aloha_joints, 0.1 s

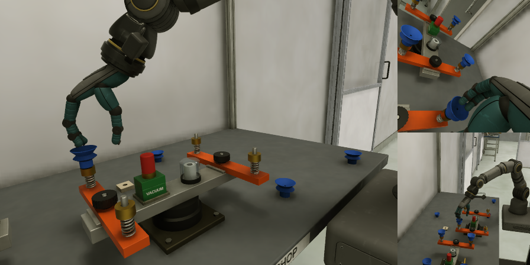R joints -52 26 -8 82 8 36 -7, 431 412 162, 0 0 -100, 67 74 0, 45, tips 13 10 104, 18 68 105, 3 69 105. Torso joints 519. Base. Camera 58 506 247, 76 -61 -23, -63 -77 -6
[-0.908, 0.446, -0.136, 1.436, 0.140, 0.624, -0.116, 0.56, 0.013, 0.010, 0.104, 0.018, 0.068, 0.105, 0.003, 0.069, 0.105, 0.519, 0.000, 0.000, 0.000]

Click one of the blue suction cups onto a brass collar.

[-0.908, 0.443, -0.133, 1.469, 0.141, 0.597, -0.119, 0.57, 0.013, 0.010, 0.104, 0.018, 0.068, 0.105, 0.003, 0.069, 0.105, 0.519, 0.000, 0.000, 0.000]
